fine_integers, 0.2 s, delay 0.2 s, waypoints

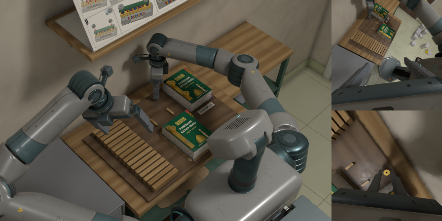R 749 -312 45, 0 0 -100, 75 -66 0, 34. L 416 86 418, -4 -45 -89, -74 -59 33, 128. Base. Camera -319 631 1512, 49 -46 -74, -65 -76 5
74889,-31183,4483,28615,12927,-58,3433,41551,8603,41847,24587,-11001,2108,12800,0,0,0

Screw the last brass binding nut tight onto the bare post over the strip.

74798,-31091,2762,28599,12931,45,33,41559,8590,41853,24623,-10956,2080,12800,1,-4,2
